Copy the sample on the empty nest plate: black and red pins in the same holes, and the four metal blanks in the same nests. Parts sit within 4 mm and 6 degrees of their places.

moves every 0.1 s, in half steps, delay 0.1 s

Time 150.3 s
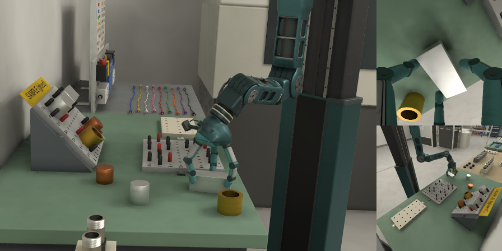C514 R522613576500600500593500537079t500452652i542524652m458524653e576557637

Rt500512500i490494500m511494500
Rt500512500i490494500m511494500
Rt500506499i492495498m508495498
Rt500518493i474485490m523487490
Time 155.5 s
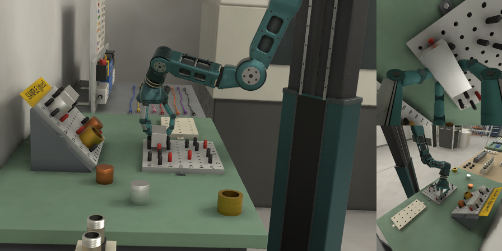C514 R479607658506600497553494415040t500480646i540523653m483510647e550553639

R500506500
R500504500
R500506500
R500506500
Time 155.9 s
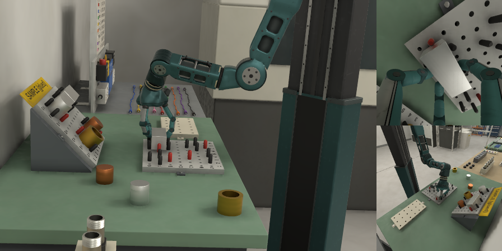C514 R479609658506600497552494415040t500480646i540523653m483510647e550553639

R500504500
R500502500
hold
hold
R500502500t500511494i454473476m520489487
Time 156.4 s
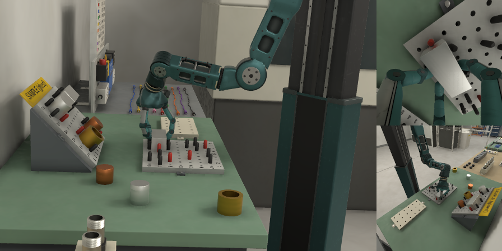C514 R479610659507600497552494415040t500480646i540523653m483510647e550553639

Rt500499500i468482489m506497497
R500500500t500485505i487493498m488507504
R500498500t500480506i495497500m481511506
Rt500479505i494497499m479512505
R498500501t500480504i493496499m485509503
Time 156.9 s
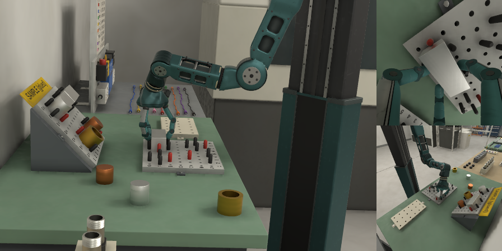C514 R479609658506600497553494415053t500472649i540523653m473515650e550553639

R497498502t500479504m486508503
R494494502501500502500t500478504i492495499m486508503
R496478500504500507500t500478504m494503501
R497462488506496513500t500494501i492495498m503498499
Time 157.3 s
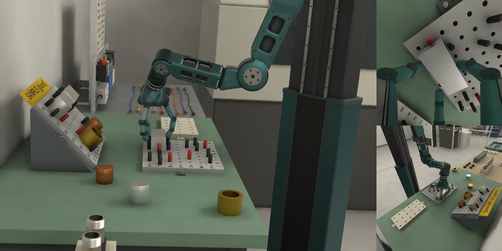C514 R479607658505600498553496415076t500452653i538522653m459524653e551554639

R499462453504488510500t500508499m506497499
R500472417500480504500t500511499i495497499
R501488397500476500500t500507499i502501501
R500498391499476498500i504502501
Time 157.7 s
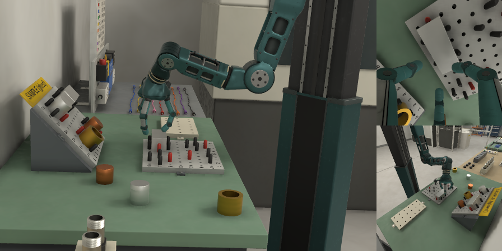C514 R479600646499600500562501421063t500457653i531518652m464521653e555555636

R498500392499476498500
R499500394500476500500
R499500394498474501500
R500500391497474499500
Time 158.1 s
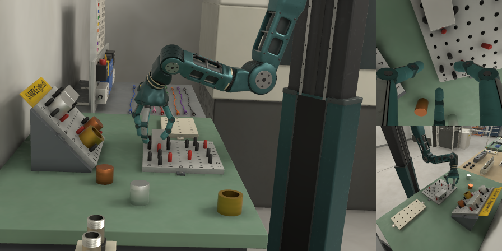C514 R479600622499600501575501434065t500459653i534520652m464521653e554554631

R498500392497474499500
R500500391497474499500
R498500392500476500500
R499500394500476500500
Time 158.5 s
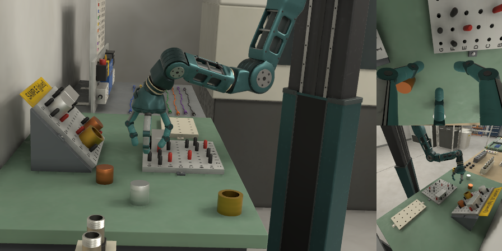C514 R479600597500600500587501451065t500459653i535520652m464521653e551552623

R499500394497474499500
R498498392497474499500
R501498393498476501500
R499500394498476501500
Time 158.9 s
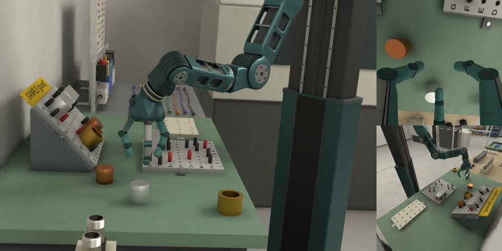C514 R478600574500600500595500468065t500459653i535520652m464521653e546548612

R499502401498476501500
R499502413500480500500
R501508438499486498500
R500514462497490499500
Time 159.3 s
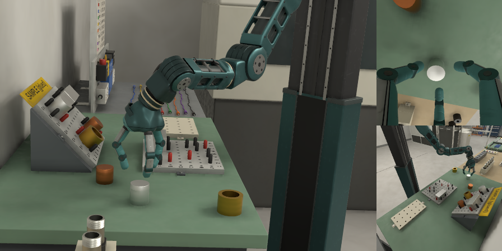C514 R478601553500600501599500484065t500459653i535520652m464521653e541540600

R499510484
R500502496
hold
hold
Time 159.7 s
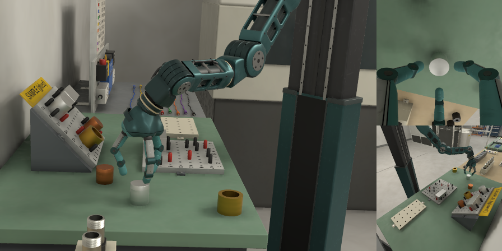C514 R478603550500600500599500487065t500459653i535520652m464521653e540538596

R499520503
R498540504
R498542504
R499536503
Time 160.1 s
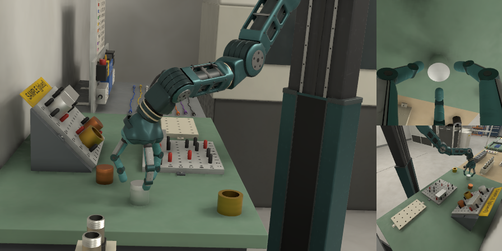C514 R478608550500600500599500487065t500459653i535520652m464521653e539537596

R500522500
hold
hold
hold
Rt500503500i498499500m503499500
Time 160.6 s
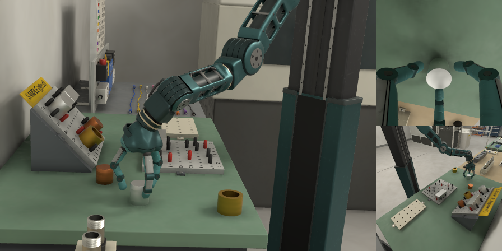C514 R478612550500600500599500487065t500459653i535520652m464521653e538536595

Rt500509500i493496500m507496500
Rt500512500i490494500m511494500
Rt500512500i490494500m511494500
Rt500504499i496498499m504498499
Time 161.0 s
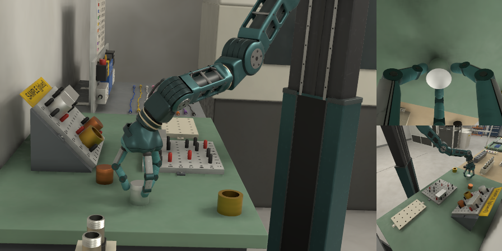C514 R478612550500600500599500487046t500469653i527516652m472516653e538536595

Rt500513494i483490492m516491492
Rt500525487i469482481m530483481
Rt500532482i462478472m538478473
hold
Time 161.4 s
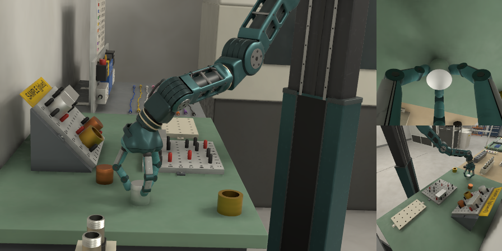C514 R478613550500600500599500487039t500472651i524514651m476514651e538536595

R500492500
R500484500i463479474
R500470500
R499456503
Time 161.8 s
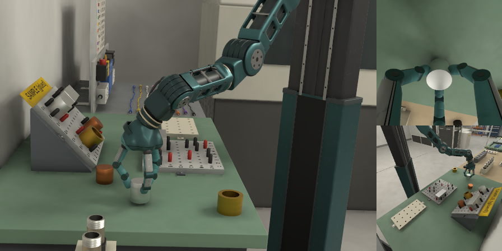C514 R478610550500600500599500487039t500472651i524514651m476514651e539537596

R501440516
R505434537
R510454565
R512480590
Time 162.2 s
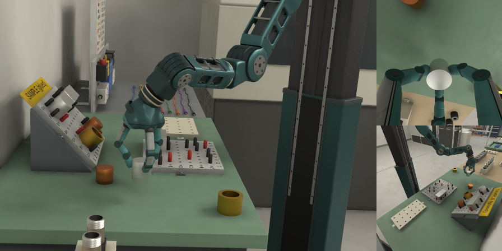C514 R478598556499600499599500487039t500472651i524514651m476514651e541541600

R511494600
R511498600500502500500
R511500600
R513500598
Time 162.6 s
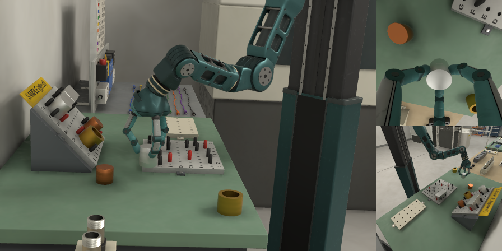C514 R481597577499600499599500486039t500472651i524514651m476514651e549550614

R513500598
R513500598502502499500
R512498597
R512498597
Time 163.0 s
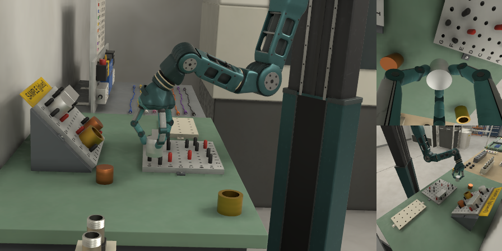C514 R484597599500600499599500486039t500472651i524514651m476514651e557555626

R511500588
R509504575
R507508555
R504510533
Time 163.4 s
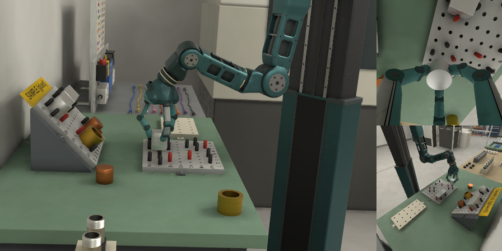C514 R486598618500600499599500486039t500472651i524514651m476514651e564556633

R502506515
hold
hold
hold
R498498501
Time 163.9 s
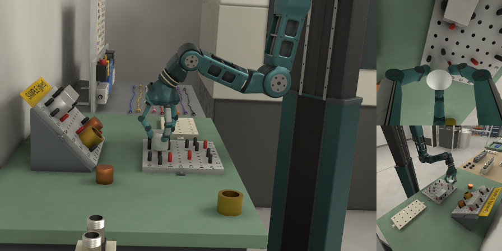C514 R487599621500600500599500486039t500472651i524514651m476514651e566557635

R498500504
R496502505
hold
R500502500
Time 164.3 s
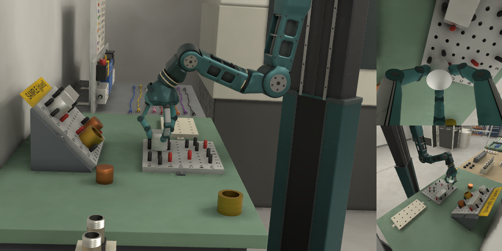C514 R486599621500600500599500486039t500472651i524514651m476514651e566557635

R502506499
R502510499
R500510500
R500508500
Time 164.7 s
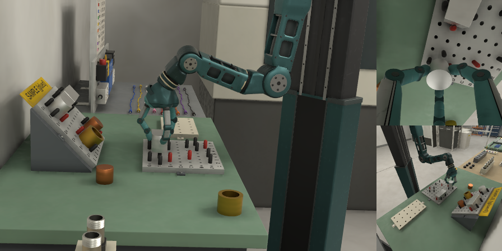C514 R486601621500600500599500486039t500472651i524514651m476514651e566557635

R500508500
R501510502
R501510502
R500508500
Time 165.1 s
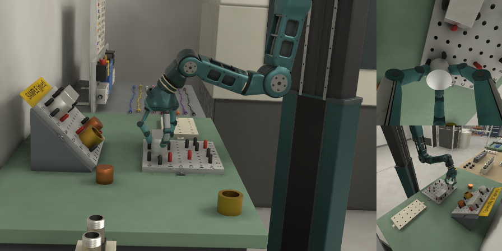C514 R486603621500600500599500486039t500472651i524514651m476514651e567557635

R500508500
R500510500
R500510500
R500508500
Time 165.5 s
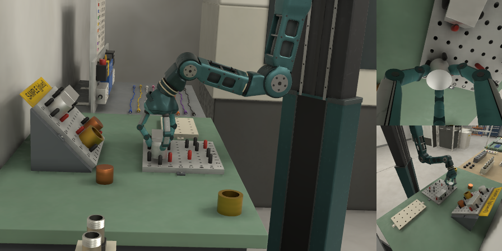C514 R486606621500600500599500485039t500472651i524514651m476514651e567557635

R500508500
R500510500
R500510500
R500506500
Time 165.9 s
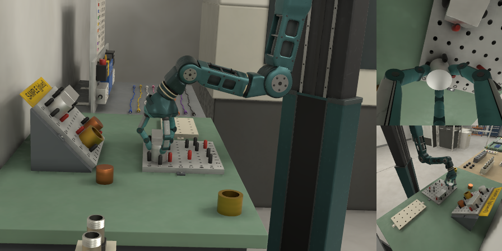C514 R486608621500600500599500486039t500472651i524514651m476514651e567557635

hold
hold
Rt500516494i479488490m521488490
Rt500501500i499500500m501500500
R500498500t500499500i501500500m499500500
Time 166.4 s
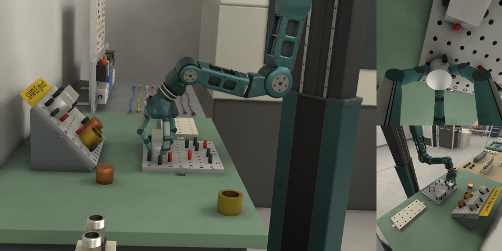C514 R486609621500600500599500486039t500472651i524514651m476514651e567557635

Rt500499500i501500500m499500500
R500498500t500499499i501500499m499500499
R500496500t500498500i501501500m499501500
R500494500t500490500i508505500m492505500
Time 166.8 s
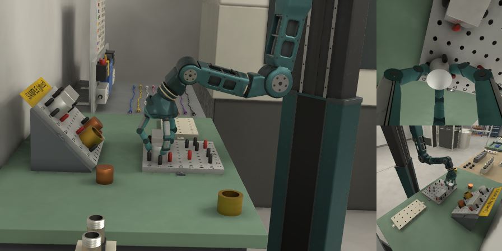C514 R486608621500600500599500486044t500470651i526515652m473515652e567557635

R500488500t500491501i509505501m492505501
R499474498i507504501
R493462493t500498501
R472464471t500499500
